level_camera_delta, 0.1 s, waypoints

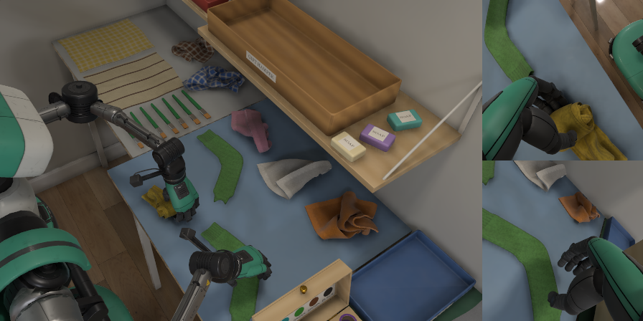R 15 1008 531, 0 100 0, 75 0 66, 42, tips 15 18 124, 21 75 125, 4 76 125, -13 76 122, -27 78 109. L -183 1063 770, -30 88 38, -55 -48 68, 44, tips 15 -19 124, 21 -77 126, 4 -78 125, -12 -75 122, -28 -76 109. Base. Camera 1092, 1 75 67, 100 -1 0

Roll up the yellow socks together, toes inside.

R500499500500501500500t500501500i500501500m500500500r500500500l500501500 L499501503505500504491t500495500i500504499m500503499r500503500l500503500 B500500500
